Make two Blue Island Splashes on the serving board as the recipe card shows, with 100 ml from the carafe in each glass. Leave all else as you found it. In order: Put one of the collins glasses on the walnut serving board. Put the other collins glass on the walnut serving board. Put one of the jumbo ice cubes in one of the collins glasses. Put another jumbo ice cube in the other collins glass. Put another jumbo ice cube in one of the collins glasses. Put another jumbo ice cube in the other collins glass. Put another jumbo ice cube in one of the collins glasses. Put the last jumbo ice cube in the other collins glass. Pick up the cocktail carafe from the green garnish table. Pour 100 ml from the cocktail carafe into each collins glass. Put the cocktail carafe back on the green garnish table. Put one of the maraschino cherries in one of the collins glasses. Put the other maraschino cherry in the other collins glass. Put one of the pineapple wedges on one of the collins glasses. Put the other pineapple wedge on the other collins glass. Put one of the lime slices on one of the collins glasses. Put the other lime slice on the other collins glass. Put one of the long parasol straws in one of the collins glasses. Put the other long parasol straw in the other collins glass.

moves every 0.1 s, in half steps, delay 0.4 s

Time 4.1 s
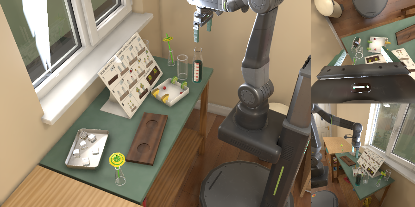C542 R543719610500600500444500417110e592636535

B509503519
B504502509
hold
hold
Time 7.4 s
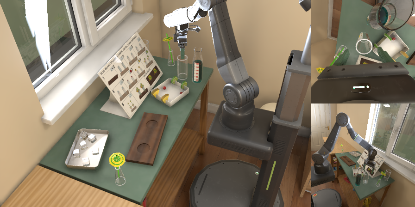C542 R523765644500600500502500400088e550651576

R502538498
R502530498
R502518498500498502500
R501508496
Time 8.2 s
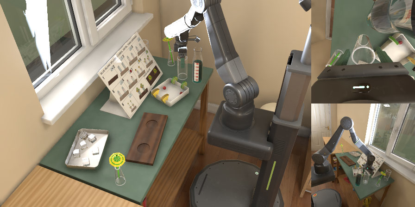C542 R523781643500600500502500400082e546656582

R502498498500500500494
hold
R502498498500500500494
hold
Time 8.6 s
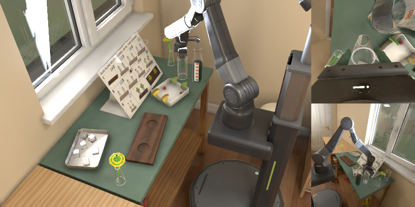C542 R523782643500600500502500400076e545657583

R500498498500500500494
hold
R500498498502500500494
hold
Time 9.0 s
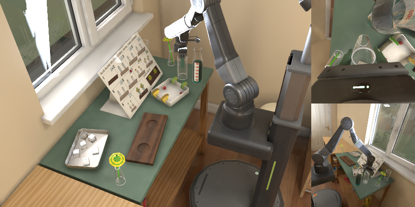C542 R523782643500600500502500400064e545657583

R502498498500500502500
hold
hold
R499480496
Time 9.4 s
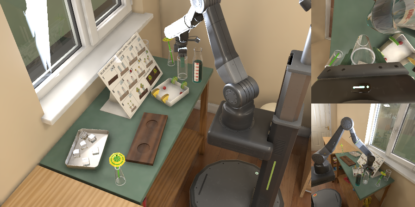C542 R523782643500600500502500400059e545657583

R501460496
R500438488
R496422476
R491422455
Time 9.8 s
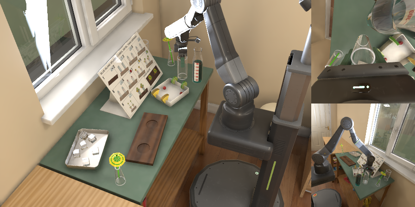C542 R523782643500600500502500400058e545656583

R486434437500502500500
R480448418
R472460405
R466474398
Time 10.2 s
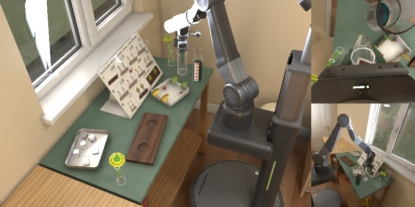C542 R522772641500600500502500400058e550651575

R460486397
R458496397
R456502397
R456504397
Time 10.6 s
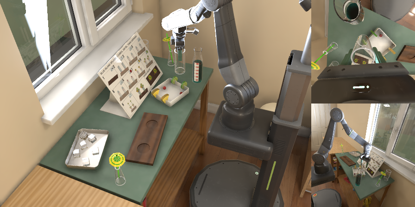C542 R518759627500600500501500400058e555643560

R456504397
R458504397
R458504399
R458504399500498500500
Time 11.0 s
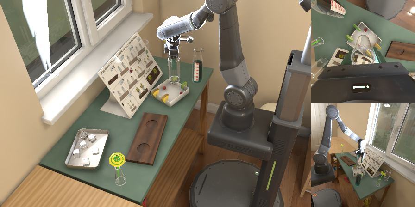C542 R508757602500600500501500400058e557640548

R460506397
R460510397
R460512397
R460514397
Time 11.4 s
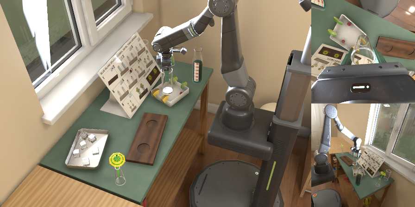C542 R499758579500600501501501400058e557639540

R458516399
R458518399
R460518399
R462518398
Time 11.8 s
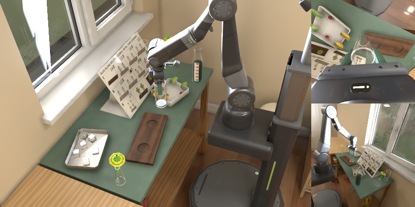C542 R490761557500600501502501400058e554639533

R462518398
R462518398
R463516402
R469516416
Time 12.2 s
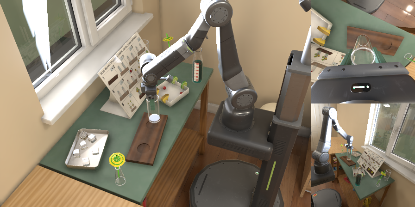C542 R481764535500600501502501400058e547642526

R476516435
R486520462
R496520484
R499512496
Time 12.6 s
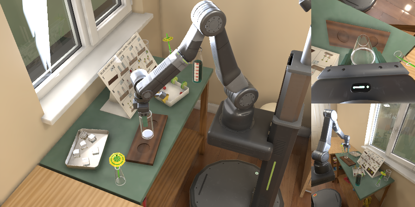C542 R473768513500600501502501400058e539645517

hold
hold
hold
hold
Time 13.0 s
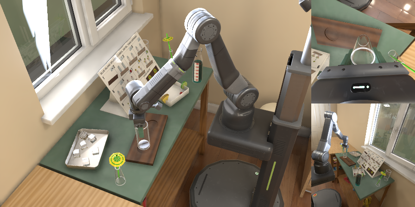C542 R469773503500600501502501400058e534649511

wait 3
R503510506
R501522506
R499522504
R503516504
R504508501
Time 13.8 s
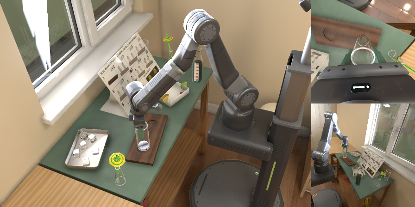C542 R469774503500600500502500400058e534649511

R502500502
hold
hold
R502498502500500500520
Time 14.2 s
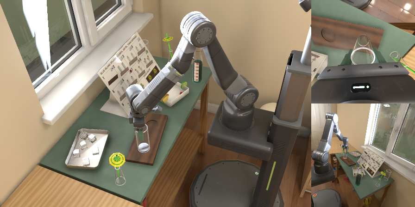C542 R469779503500600500502500400058e530651510

hold
hold
hold
hold
hold
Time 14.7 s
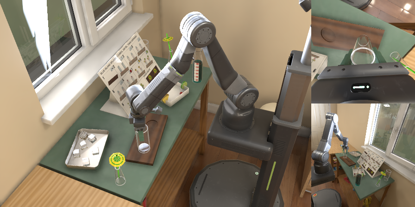C542 R469779503500600500502500400058e530651510

R502480500
R502462500
R502448502
R501442506
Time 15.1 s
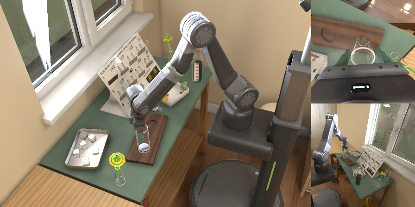C542 R469779503500600500502500400078e530651510

R503450518
R503466534
R503476558498502500500
R504478578
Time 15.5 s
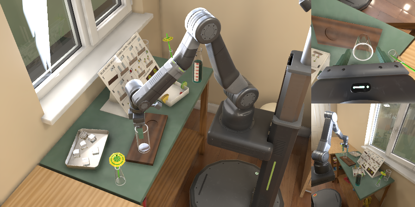C542 R469770504500600500502500400078e535648512

R506482594500502502500
R505484602
R506486606500502502500
R506488608500504502503
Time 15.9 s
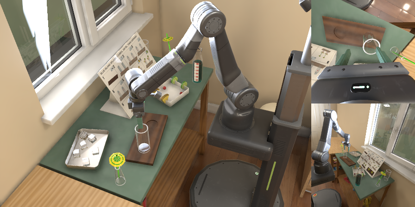C542 R469764511500600500502500400078e540645517

R508492608
R508494608502502500500
R508494608502504502500
R510494608
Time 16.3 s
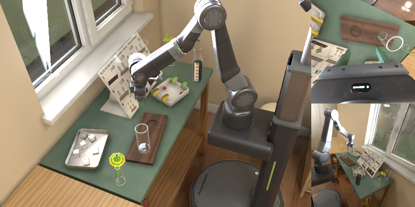C542 R470760535499600499500499400078e543643526

R510496608502502502500
R510496608502504502500
R508496606502504502500
R508498606502504502500
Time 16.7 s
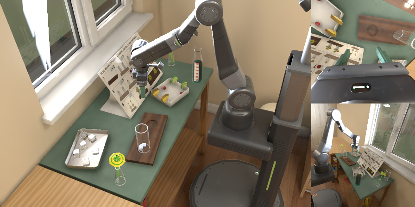C542 R472759556498600499498499400081e543643534

R506498606501504504503
R504496607501504504500
R506496606502504502500
R506498606502504502500
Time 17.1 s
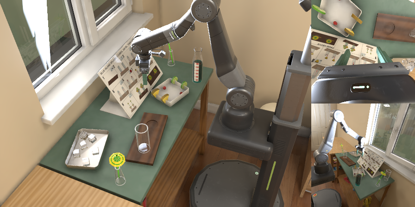C542 R474758583496600500495500400081e541645543

R508496606503504504500
R510496606503504504500
R514496605
R516496605501502504503
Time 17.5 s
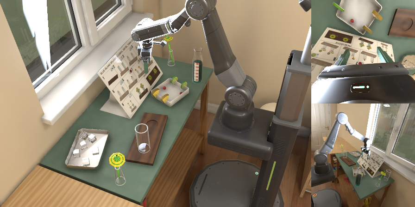C542 R475757607495600500492500400084e537648554

R520494604501504504500
R522494604503504504500
R521496602
R519498602503502504500
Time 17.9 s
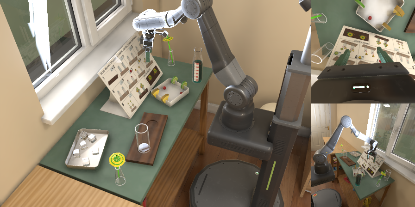C542 R477757630492600501490500400084e535653566

R516498603503504504500
R510498604503506504500
R496500596503506506500
R481504586503506506500
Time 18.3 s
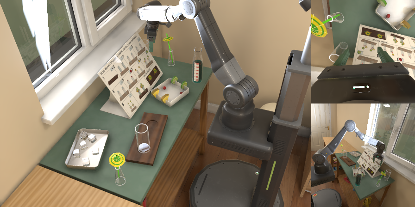C542 R481756651490600501488500401087e534660579

R460508573501508508500
R444514561501508508500
R438518544501508508500
R441520525501506508500
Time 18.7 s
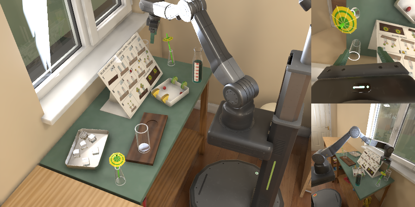C542 R482756676487599503484501401087e532671593

R461522512503504506500
R482520503
R494512499500502502500
hold
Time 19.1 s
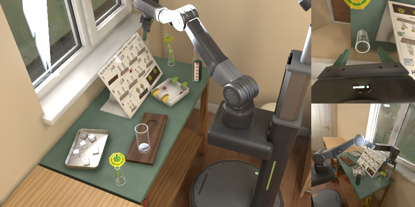C542 R469760688482598504478499402087e525689604

hold
hold
hold
hold
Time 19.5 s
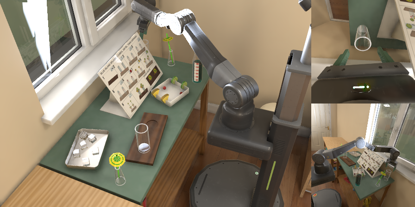C542 R465764690480598505477500403087e522695606

R501498494
R501498492
hold
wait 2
R498510500500500500494
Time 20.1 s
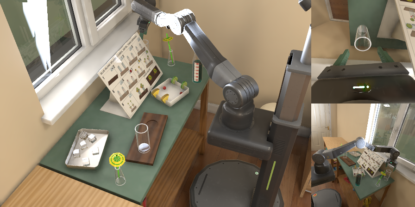C542 R465764690480598505476500403087e522695606

R496524501
R496536501
R496540501
R498542500
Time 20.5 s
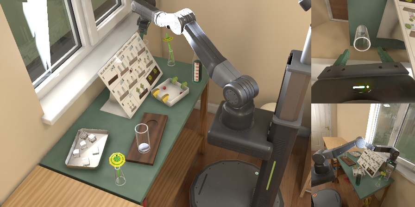C542 R465764689480598505476500403087e522694605

R500540498
R502534498
R502526498
R502514498
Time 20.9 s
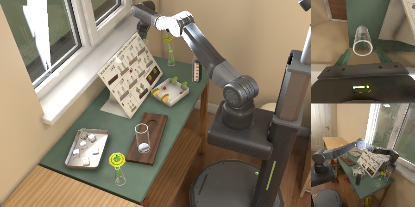C542 R464772690480598504476499403081e520698607

R501502496502500500494
hold
R502498498
hold
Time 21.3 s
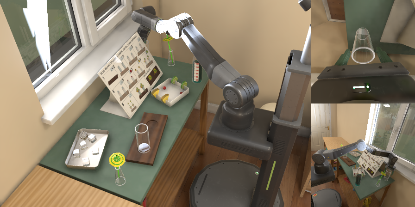C542 R464780690480598504476499403081e520701608

hold
R499496496500500500494
hold
R502498498500500500494
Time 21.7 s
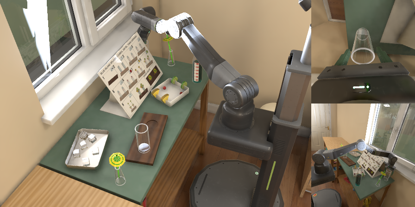C542 R464781690480598505476500403078e520701608

hold
R502498498500500500494
hold
R500498498500500502494
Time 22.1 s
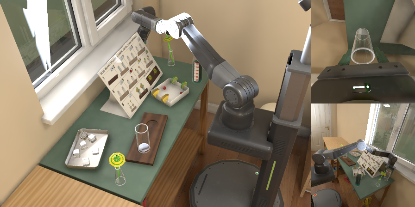C542 R464781690480598505476500403069e520701608

hold
R502498498500500500500
R501494496
R501480496
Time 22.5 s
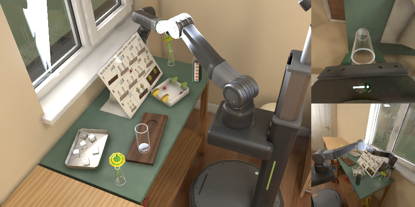C542 R464781690480598505476500403058e520701608

R502458498
R508430497
R515408492
R524396486500502500500
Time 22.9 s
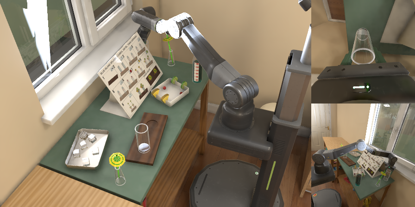C542 R464781690480598505476500403058e520701608

R533396479500504500500
R540400472500504500500
R545404463498504500500
R547414448498504500500
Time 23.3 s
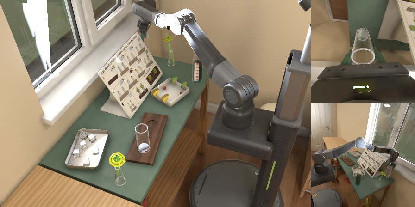C542 R466767690480598505476500403058e522695606

R545428435
R540444419500502500500
R537462407
R529480397
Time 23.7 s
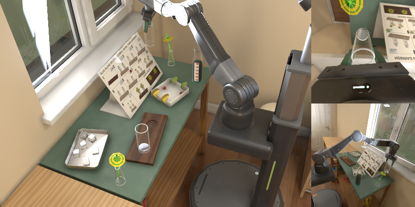C542 R474746684480598505473499404058e529679599

R520494392
R512506389
R504514390500498500500
R498520393
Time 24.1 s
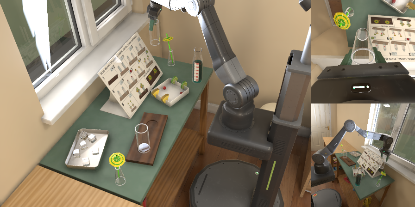C542 R484734665479598505472499404058e539660584

R494524394
R490528394
R488532395
R488532395
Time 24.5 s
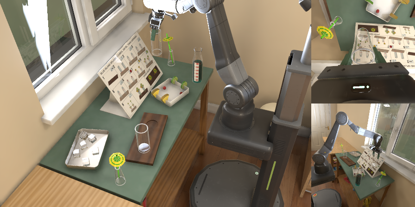C542 R485736641479598505472499404058e546649567

R488532397
R490532396
R492532396500498500500
R494530396
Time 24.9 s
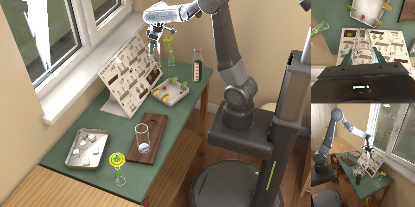C542 R483744618479598505472499404058e550644555

R496528395
R496528395500498498500
R496528393
R496528393498496500500
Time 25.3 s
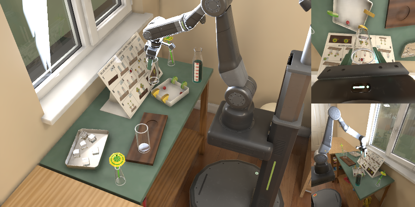C542 R480751598479598506473500404058e552641546

R496528395
R497528397500498500500
R495530400500498500500
R497532413
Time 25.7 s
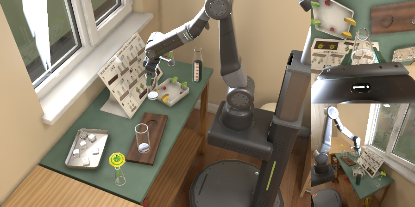C542 R479758572480598506474500403058e553640538

R498534434500498500500
R498532460
R500526484
R502514498
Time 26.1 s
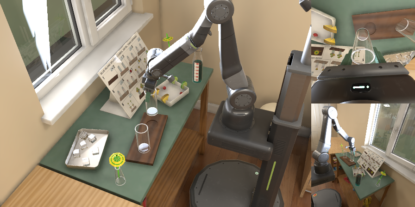C542 R477765550480598506476500403058e551640531

R502506500
hold
hold
hold
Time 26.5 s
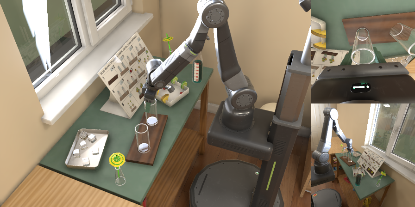C542 R477772542480598505476501403058e545642528

hold
hold
R503498504
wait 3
R502510502
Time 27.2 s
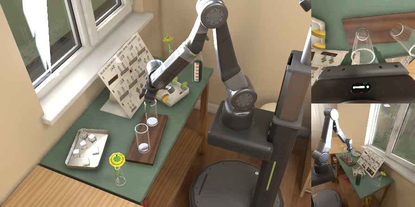C542 R477773542480598505476500403058e544643527

R503520504
R501522504
R502518502
hold
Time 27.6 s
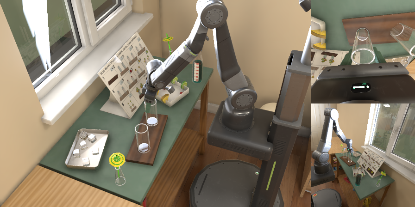C542 R477773543480598505476500403058e544643528

hold
hold
R502500502500500500521
R502498502
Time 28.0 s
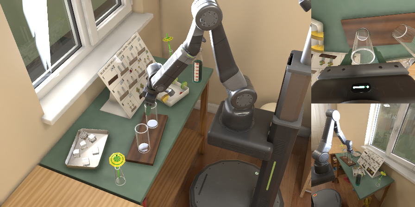C542 R477778543480598505476500403058e540644528

hold
hold
hold
hold
hold
